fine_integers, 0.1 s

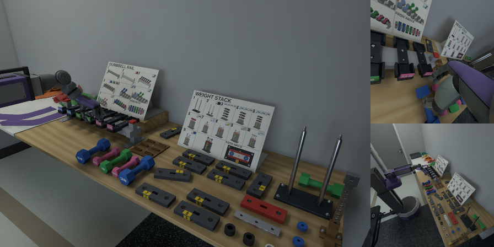R 627 -125 156, -2 2 -100, 63 -77 -2, 44, tips 15 18 122, 24 77 123, 6 77 123, -8 32 78, -18 32 71. Base. Camera -130 -1003 630, 81 41 -41, 46 -89 2
62744,-12460,15587,-29395,-10494,173,4371,1460,1843,12190,2385,7710,12295,639,7717,12317,-849,3162,7821,-1836,3213,7055,0,0,0

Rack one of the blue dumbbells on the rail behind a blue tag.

61003,-19202,15027,-30194,-8172,231,4380,1466,1819,12191,2382,7716,12294,641,7722,12313,-851,3151,7777,-1814,3235,7113,-2,-6,-1
